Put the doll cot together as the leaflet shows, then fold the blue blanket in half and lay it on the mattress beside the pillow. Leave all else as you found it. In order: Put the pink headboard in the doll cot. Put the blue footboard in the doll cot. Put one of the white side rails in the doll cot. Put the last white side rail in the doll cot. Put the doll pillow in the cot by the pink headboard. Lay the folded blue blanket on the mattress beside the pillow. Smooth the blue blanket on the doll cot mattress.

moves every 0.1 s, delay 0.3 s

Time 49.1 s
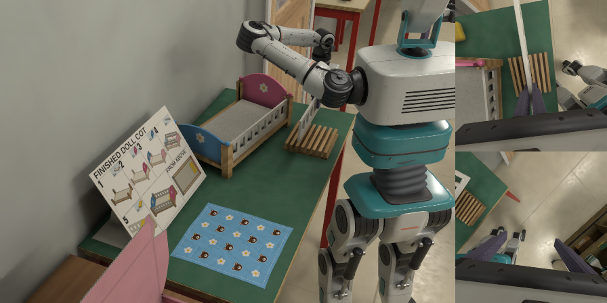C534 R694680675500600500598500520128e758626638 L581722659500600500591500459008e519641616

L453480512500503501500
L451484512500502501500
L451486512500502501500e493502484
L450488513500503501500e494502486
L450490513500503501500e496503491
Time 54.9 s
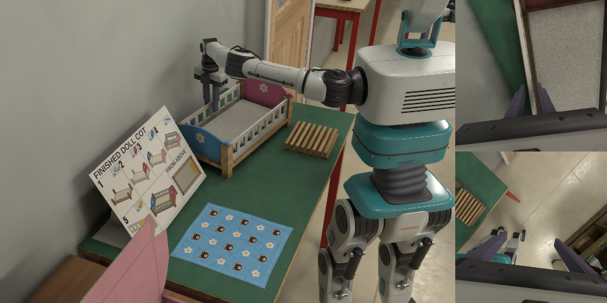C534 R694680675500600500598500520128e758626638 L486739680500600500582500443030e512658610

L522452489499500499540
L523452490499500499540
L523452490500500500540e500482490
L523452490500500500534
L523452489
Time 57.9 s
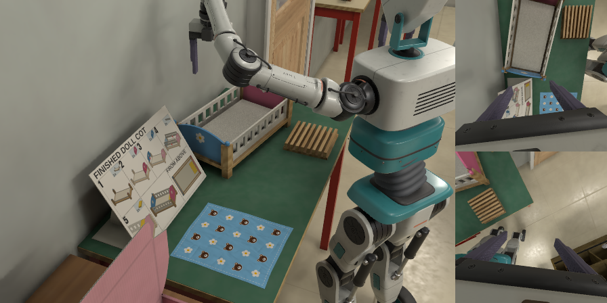C534 R651680688500600500582500557128e724626679 L487674610500600500598500480100e514636546

B502500582
B502501583
L500500500 B502501583
B502500583
B502500582
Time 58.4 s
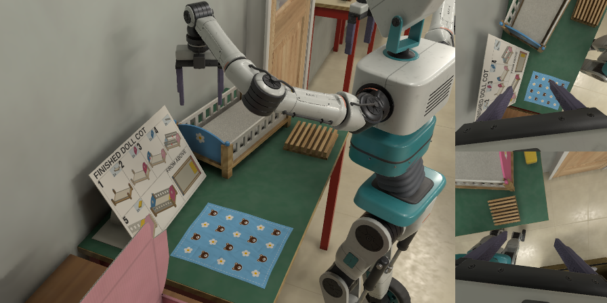C534 R616680686500600500561500579128e688626699 L484674562500600500599500510100e530636509

B502500580
B501500578
B501500575
B502500571
B502500567
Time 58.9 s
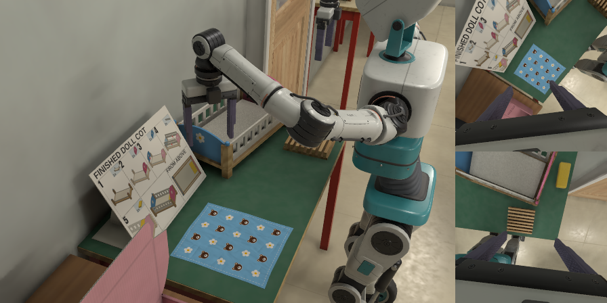C534 R583680673500600500534500594128e648626708 L496674515500600500591500540100e556636478

B501500563
B501500558
B501500552
L499500501 B501500546
R500500501 B501500539
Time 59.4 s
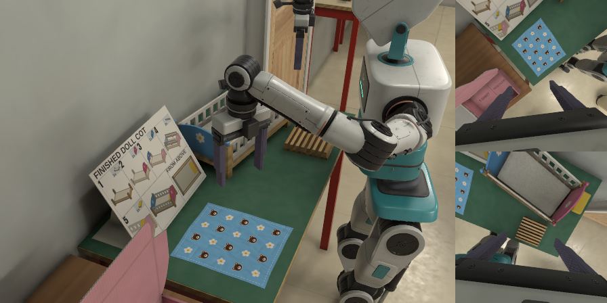C534 R561680656500600500509500600128e615626706 L516674480499600500578500562100e583636460

L500500501 B501500533
B501500526
B500500519
L499500501 B500500512
R501500501
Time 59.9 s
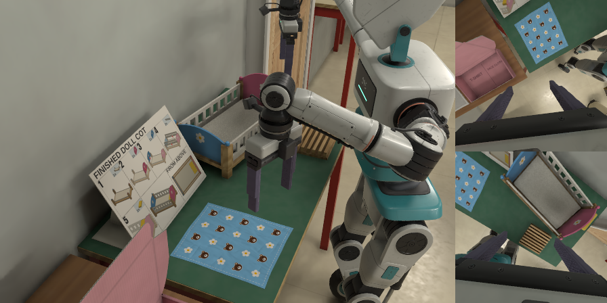C534 R551680644500600500495500600128e597626701 L531674464500600500569500573100e600636453

hold
hold
hold
hold
R501500506500506500472
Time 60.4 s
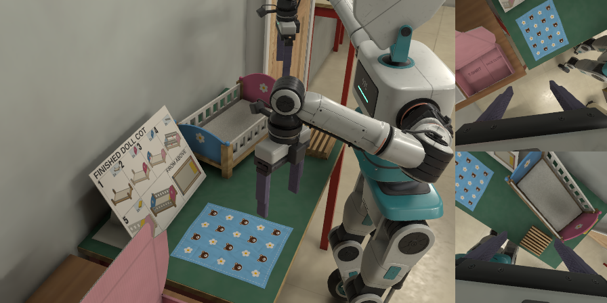C534 R550680642500600500493500600128e595627701 L533674462500600500567500574100e602635453

R502500514500514500500
R503501523500522500500
R503502529500528500500e511521515
R503503532500531500500e512523515
R502505534500533500500e512524513
R502505534501534500500e511525512
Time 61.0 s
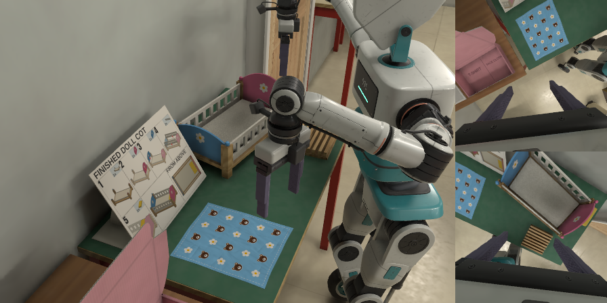C534 R550680649500600500518500598103e599633705 L533674462500600500567500574100e602635453

R502506534501534499500e511523510
R501508534500533500500e512520508
R500509533500533500500e511523508
R499510533501533500500
R498512534501533500500
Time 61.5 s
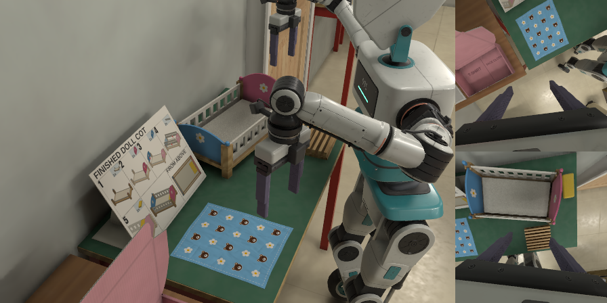C534 R551683668500600500573500568100e606646712 L533674462500600500567500574100e602636453

R498513533501533500500e513514504
R498514533500534500500e514511503
R496515532500534500500e509511502
R494516530501531499500
R495513524501524500500
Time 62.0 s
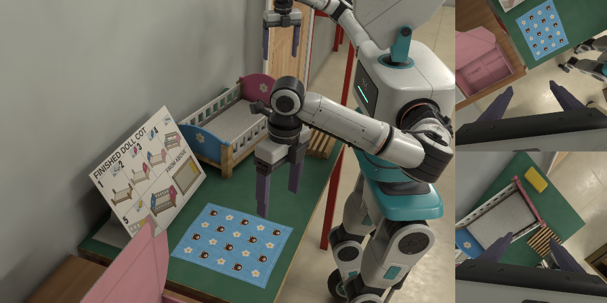C534 R550689686500600500599500512100e612656715 L533674462500600500567500574100e602635453

R497509516501516500500
R498507512501513500500
R498507512500512500500
R499508512500512500500
R498511518500518500500
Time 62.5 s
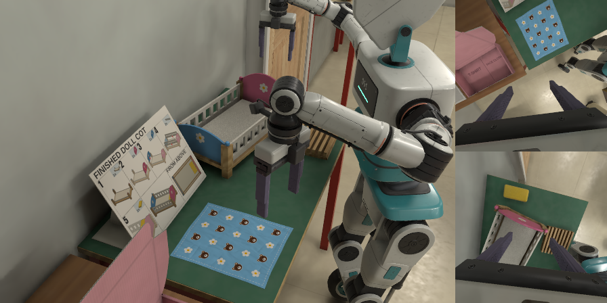C534 R548696699500600500594500465100e614661716 L533674462500600500567500574100e602635453

R495517526500526500500e505507500 Le500501500
R493523531501532500500e504504500
R492527535501535500500e503501500 Le500501500
R490527534500534501500
R489529533501534500500
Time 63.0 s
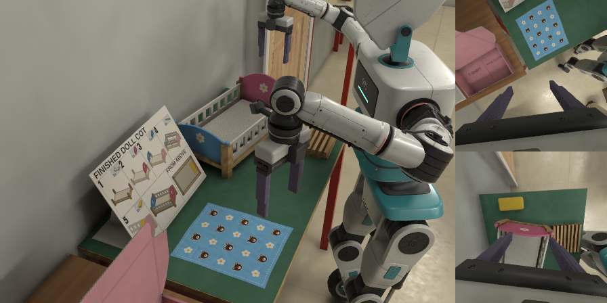C534 R546702709500600499576499435100e615665716 L533674462500600500567500574100e602636453

R488530532501534500500
R488531531501533500500
R487533531501533500500
R486536531501533501500
R487539528501529501500e480497497
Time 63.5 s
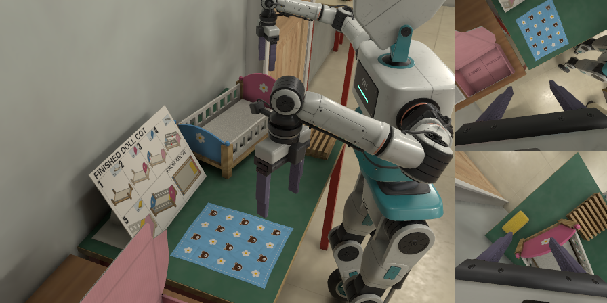C534 R540718728501600499520499402100e612662716 L533674462500600500567500574100e602636453

R489542522500523501500e479501496
R492538514500515501500e482503496
R496529507501507501500e490504498
R498517502501502501500e497505500
R499506500
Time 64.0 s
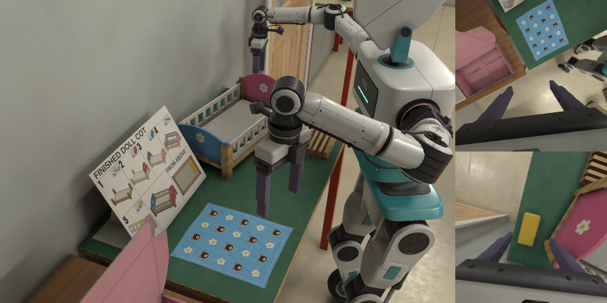C534 R534739742501600499467499405100e601660713 L533674462500600500567500574100e602636453

R500501500500500500500
hold
hold
R500506500
R501516500
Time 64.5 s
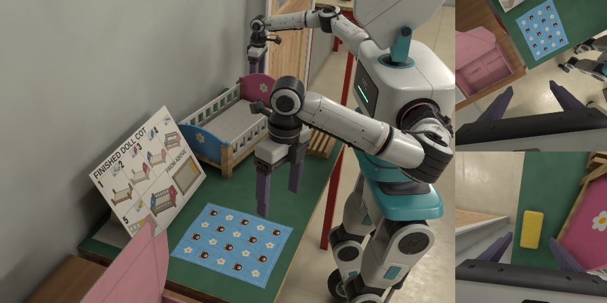C534 R533745743500600500464500407100e600662713 L533674462500600500567500574100e602636453

R501525500
R501531499500501500500
R500532500
R500529500
R500523500
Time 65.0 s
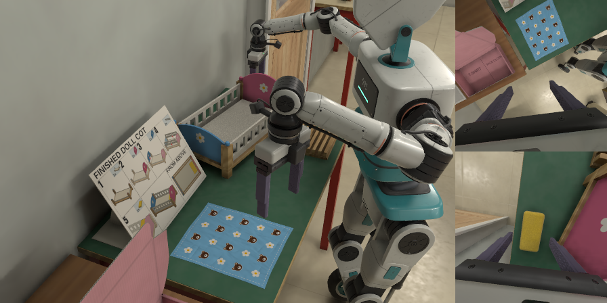C534 R533754743500600500464500407100e597664712 L533674462500600500567500574100e602636453

R500518500
R500511500
R500504500
hold
R499499500500500500493
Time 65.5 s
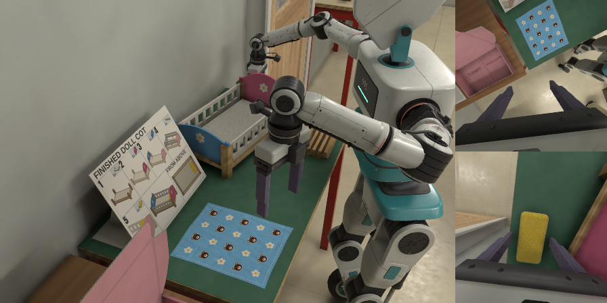C534 R534767743500600500463500407100e593667710 L533674462500600500567500574100e602636453

hold
R500500500
hold
hold
R500500500500500500493
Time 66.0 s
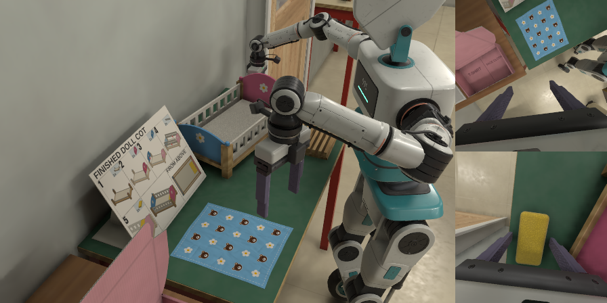C534 R533767743500600500463500407100e593668710 L533674462500600500567500574100e602636453

hold
R500500500500500500493
hold
R500500500500500500493
hold
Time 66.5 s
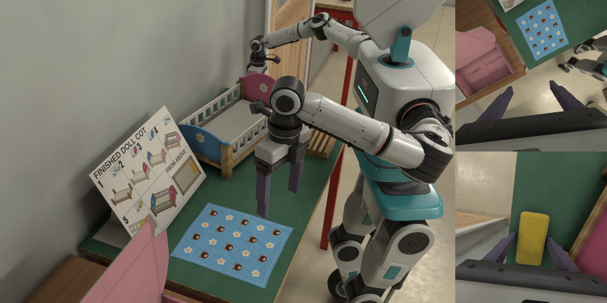C534 R534767743500600500463500407079e593668710 L533674462500600500567500574100e602636453

R500500500500500500493
hold
hold
R500500500500500500493
hold
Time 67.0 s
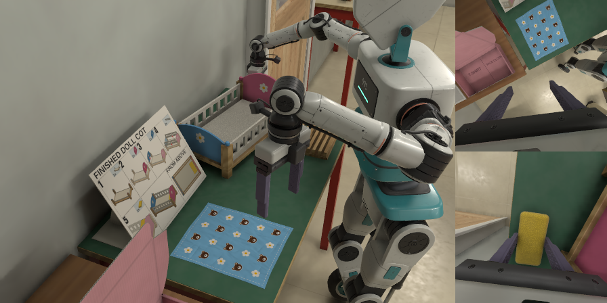C534 R534767743500600500463500407069e593668710 L533674462500600500567500574100e602636453

hold
R500490500
R500478500
R500464499
R500455499500500500500
R500450499
R500449497
R500449494
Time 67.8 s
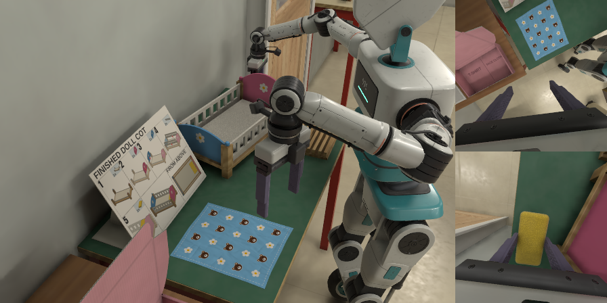C534 R533753743500600500463500407069e599664712 L533674462500600500567500574100e602636453

R499450491500501499500
R499451487501502499500
R498452483501502499500
R496456476501503498500
R495462469501504498500
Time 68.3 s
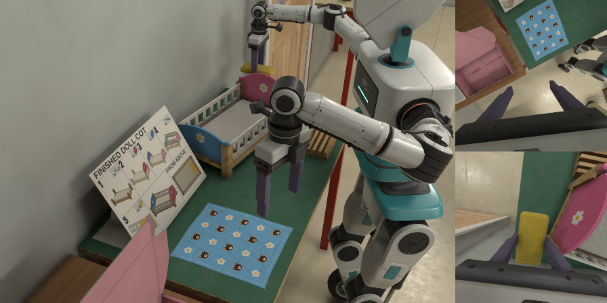C534 R533725739500600501461501408069e604660714 L533674462500600500567500574100e602636453

R494471461501505498500
R494480456501505498500
R493490452502506498500
R492499450502506499500e489491496
R493507450502506499500
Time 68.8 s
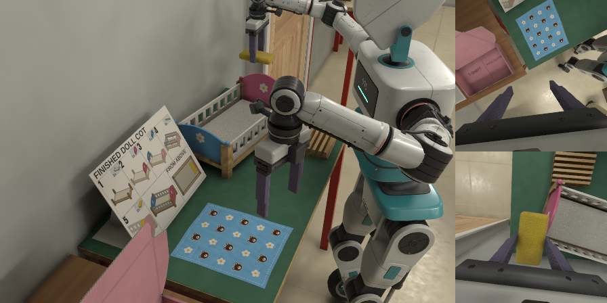C534 R531706721502600504454505411069e602656713 L533674462500600500567500574100e602636453

R493512452501506499500
R494522459501505498500
R495529468501504499500
R498528481500503500500
R499521492
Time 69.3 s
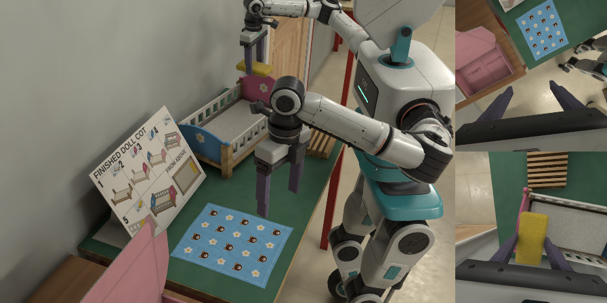C534 R527711695506599508445510417069e595653710 L533674462500600500567500574100e602636453

R500512498
hold
hold
hold
R501510502
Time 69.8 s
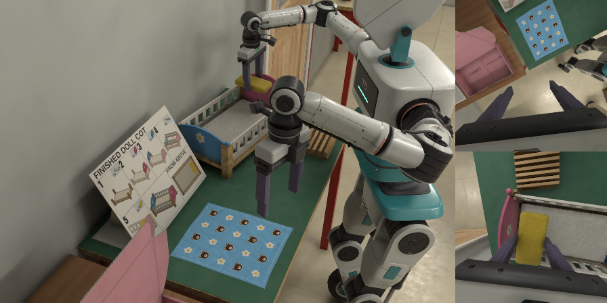C534 R527721689506599508443510419069e594655710 L533674462500600500567500574100e602636453

R503522504
R504532506
R505537507
R505538507
R505536506
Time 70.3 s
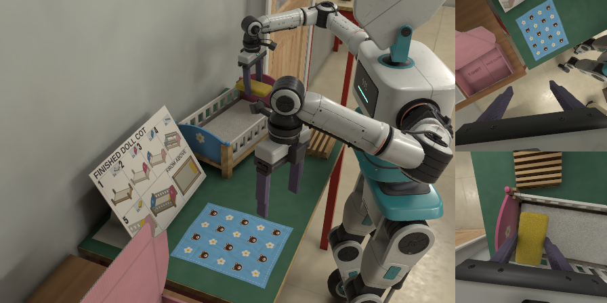C534 R528729691506599508443510419069e594657710 L533674462500600500567500574100e602636453

R504528505
R503520504
R501515503
R501511502
R501506501
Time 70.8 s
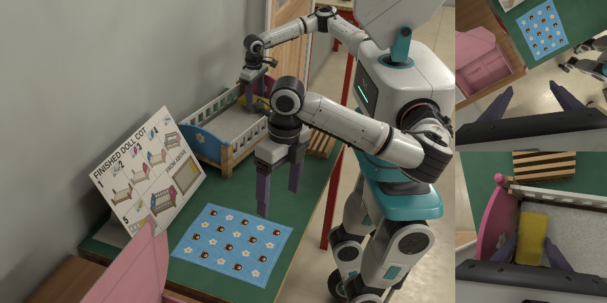C534 R530746694506599508443510418069e596661711 L533674462500600500567500574100e602636453

hold
hold
hold
R500493499501500500513e499495499 L498504502500502500460
R499485499 L496509505500504500460
R497475497 L494512505500505500460
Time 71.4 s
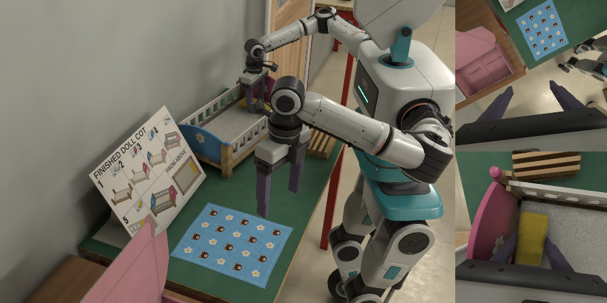C534 R530749695506600508443510418069e596662711 L533674462500600500567500574100e602636453

R497469495 L493513506500506500500
R494462491499500500500 L492516508500508500460
R491456487498500501500 L490520510500509500500
R491451488 L489523511500510500500
R494451489499499500500 L488524512500511500500
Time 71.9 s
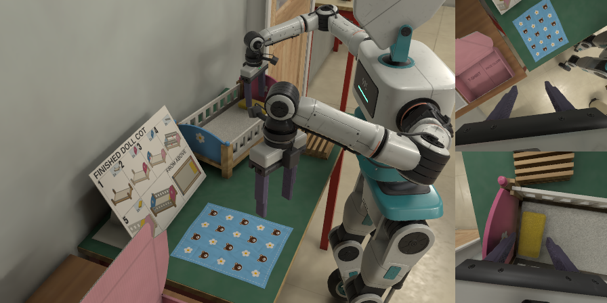C534 R529737693505599509443510419082e596659711 L530680465500600500574500568059e600638453

R496458486499497500500e492486495 L488524512500511500500
R497467479499493500500e491486494 L488524512500511501500
R497481467499488499500e486488492 L488524511500511501500e493504503
R497494457499484499463 L488524511500511500500
R496504453499482499500 L488524512501511500500
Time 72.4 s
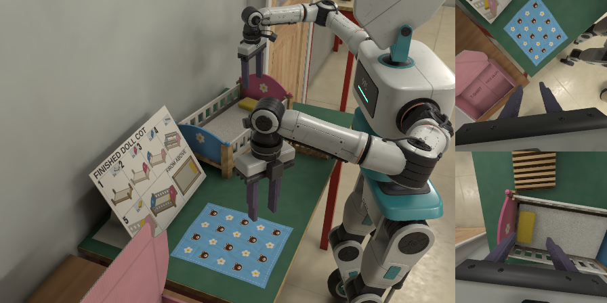C534 R526712685504600506446507416082e592652709 L524692471500600499586500552045e595641454

R496509452498482499500 L488525512501511500500
R496512452498483500500 L488524512500511500500
R496515452498483500500 L488524512500511500500
R496517452498482499500e474496480 L488524512500511501500
R495517452498482499500e474496478 L488524511500511501500
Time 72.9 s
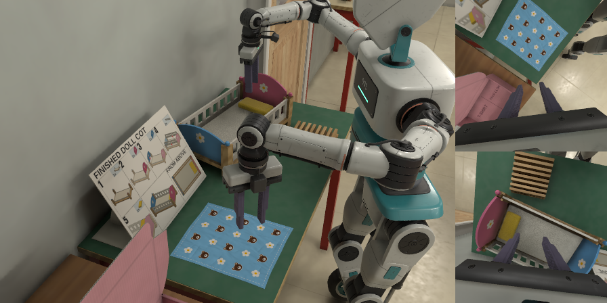C534 R524712661503600505474506404045e581649702 L517706477500600500595500533045e589644457

R495518452499482500500 L488524511500511500500
R496518453499482500500 L488525511500511500500
R496518453498483500500 L488525512500511501500
R496518452498483500500 L489524512500511501500
R496518452498482500500 L489524511500511500500
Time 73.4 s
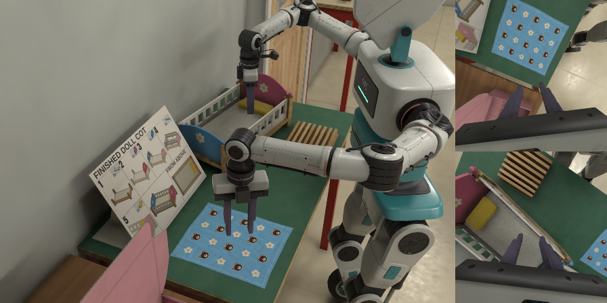C534 R523721635503600505508505400045e566648688 L511719483500600500599500512045e581649461

R495518452498482501500e478505466 L489525511500510500500
R495518453498483501500 L489525511500510500500
R496518453499483500500 L489525510500510501500
R496518452499482500500 L490526510500509501500
R496518452498482501500 L490526510500509500500
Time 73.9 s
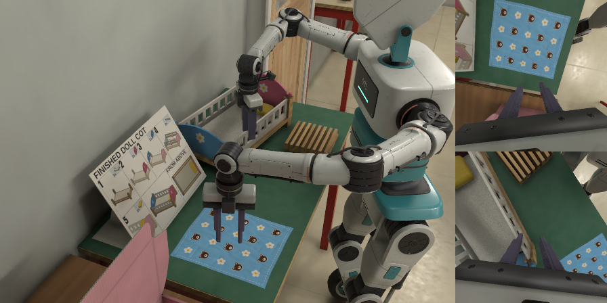C534 R521731608502600503541502409045e553652670 L504733489500600500600500491045e574655467

R496519452498482501500 L490526510500509500500
R496520452499483500500 L491526509500509500500e491511514
R496522452499483500500 L491526508500508501500
R496524453498483501500 L492526507500507501500
R495526456498483501500 L494526506500506500500
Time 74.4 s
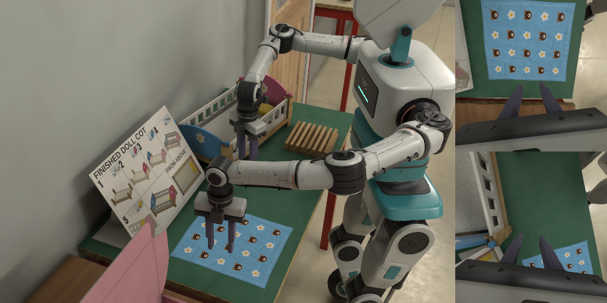C534 R519741582501600502569501427045e546659646 L499748495500600500596500474045e568663474

R495529458499484501500 L494525506500505500500
R497534463499486501500 L495521505500504500500
R497536470499489501500 L497516502
R497530482499493501500 L499513501500501501500
R498522492 L499511501
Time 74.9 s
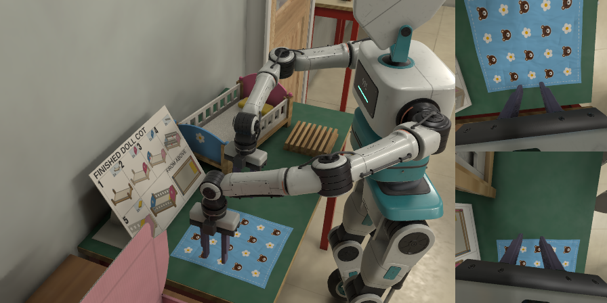C534 R518756557501600501588499452045e548672621 L495762498500600500593500462045e564671482

R499512498 L499506501
R499504501500500501500
R499501501
hold
L500501499
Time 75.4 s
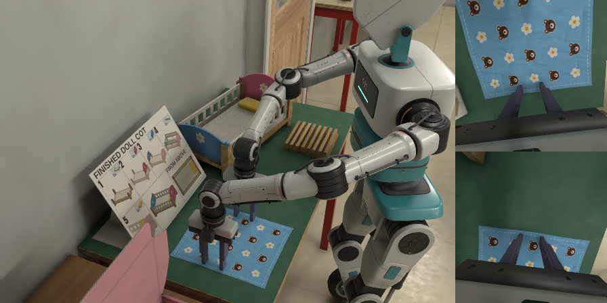C534 R517768550501600500592500460045e552678613 L494767499499600500592500461045e563674483

R499502501 L501502500
R499503502 L502504500
R499504502 L502505500
R499505502 L501504500
hold
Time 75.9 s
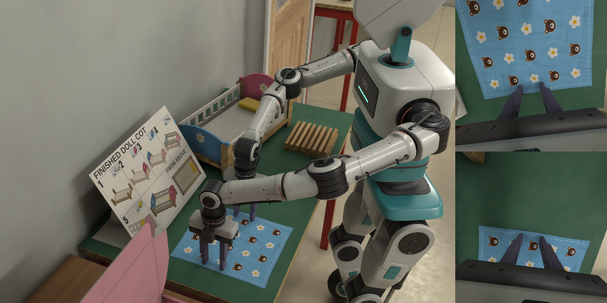C534 R517768550500600500592500460045e552678613 L495768499499600500592501461045e564674483

R499506502500500500495 L501504500500500499495
hold
hold
hold
R499506501500500500495 L500504500500500500495
hold
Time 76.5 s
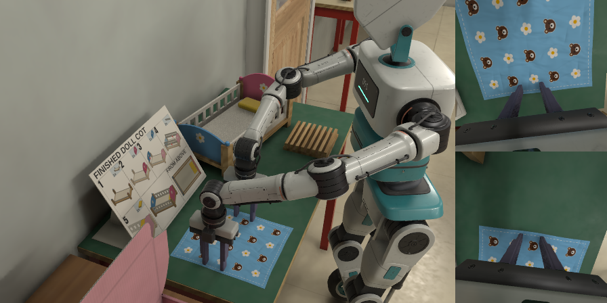C534 R517768550500600500592500460045e552678613 L495768499500600499592500461041e563674483

R500506501500500500495 L499504500501500500495
hold
R499506502500500499495 L499504500500500500495
hold
R499506502501500500495 L499504500500500500495
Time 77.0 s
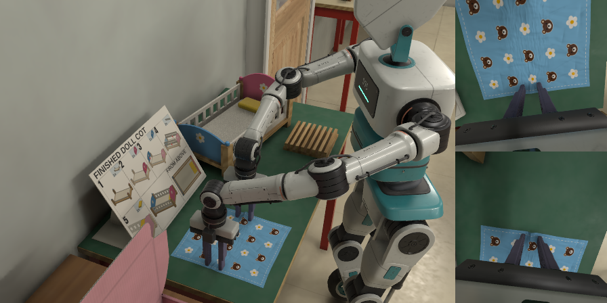C534 R517768550500600500592500461033e552678613 L495768499500600500592500461031e564674483

hold
R500506501500500500495 L499504500501500500495
hold
R500506502500501500495 L500504500500500500495
hold
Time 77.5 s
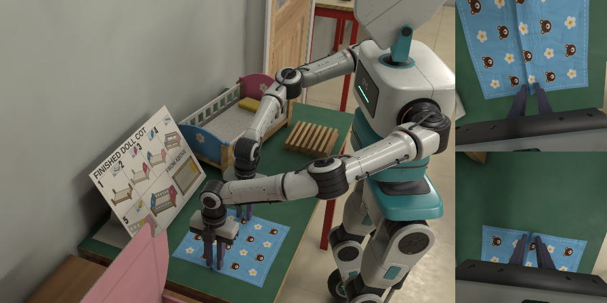C534 R517768550500600501592500461020e552678613 L495768499500600499592500461018e564674483

R499506502500500499495 L500504500500500500496
hold
R499506502501500500497 L499504500500500500497
hold
R500506501500501500497 L500504500500500499497
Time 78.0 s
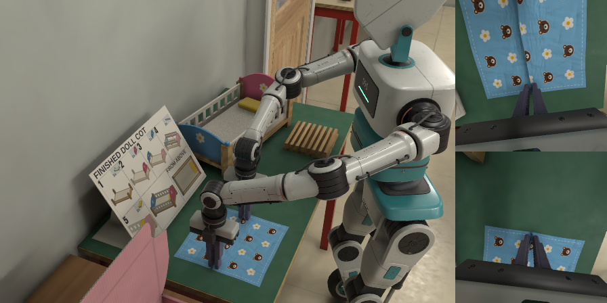C534 R517768550500600500592500461011e552678613 L495768499499600499592500461009e564674483

hold
hold
hold
R500496501500500500497 L501495500
R500485501 L501484500500500500505
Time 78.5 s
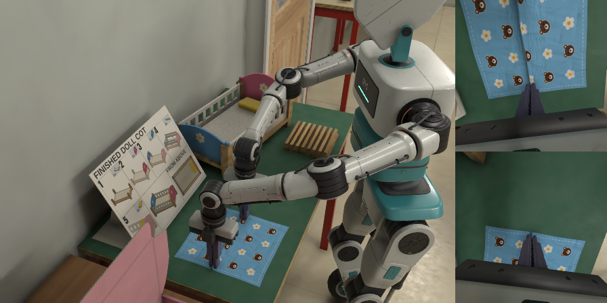C534 R517768550500600500592500461003e552678613 L495768499500600499592500461002e563674484

R500470501 L500469499
R501460501500500499505 L500459500
R500452500 L500452500
R500448500 L500448500
R500446500 L500446500
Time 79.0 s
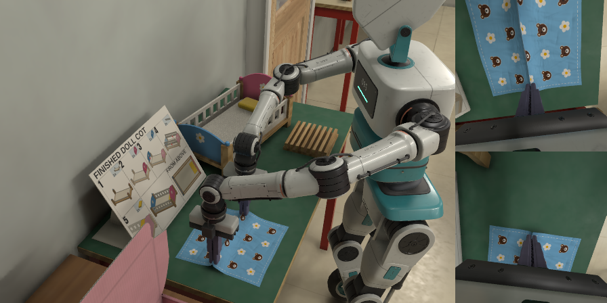C534 R517759550499600500592501461002e550672616 L495758499499600499592500461002e565667480

R500446500 L501446501e504472498
R500447500 L501447500e502473501
R500447501 L500447500e503475503
R500447504 L501447503
R500448508500499500500 L502447508500499500500
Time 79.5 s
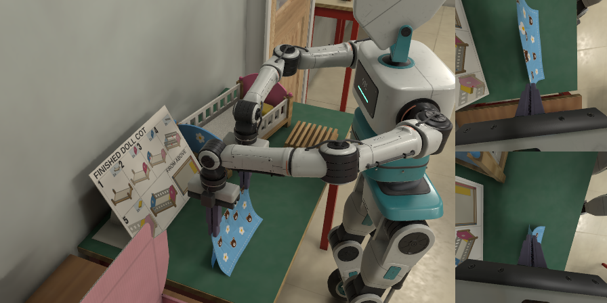C534 R517730551500600500592500461003e549656618 L495730499499600499592501461002e567653477

R500451517500497500500 L504451516500498500500
R500455527500496500500 L506455525500497500500
R499462537500495500500 L508463534500495499500
R499470545501494499500e502482539 L510471542500493499500
R499479551501493499500 L512480547500493500500
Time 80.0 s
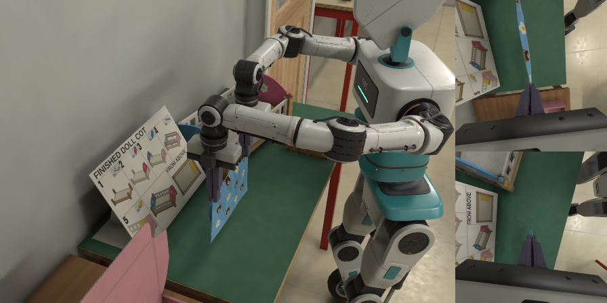C534 R517702556500600500593500463003e550642625 L496701504499600500593501463002e568640481

R499486553500493499500 L513486549500493500500
R499490552500493500500 L513489549501493500500
R498491549501493500500 L512491546501493500500
R499493538501494499500 L509493535501494500500
R500495525501496499500 L506496523500496500500
